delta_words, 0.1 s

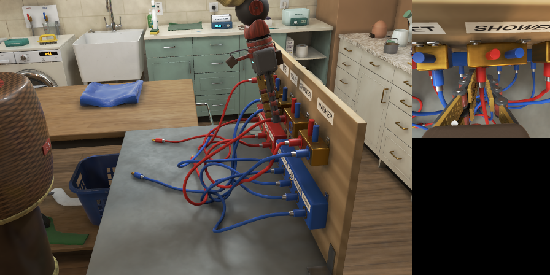R 168 396 943, 22 97 -12, 6 -14 -99, 16. Base. Camera 664, -2 44 90, 100 4 0

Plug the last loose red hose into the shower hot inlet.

R right 11 away 3 tipnear 2 ccw 1 tipright 2 close 16 B500500499
